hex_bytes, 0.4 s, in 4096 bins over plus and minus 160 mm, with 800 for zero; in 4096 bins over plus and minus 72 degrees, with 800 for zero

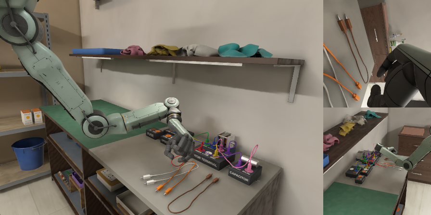R 61 379 672, -40 72 -56, 72 -13 -68, 10, tips 22 35 129, 23 77 131, 8 52 89, -13 49 80. Base. Camera 468, 1 25 97, 100 -3 0

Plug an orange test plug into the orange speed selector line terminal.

812788AFB8606E675AE81800800800800800800800800800800800800800800800
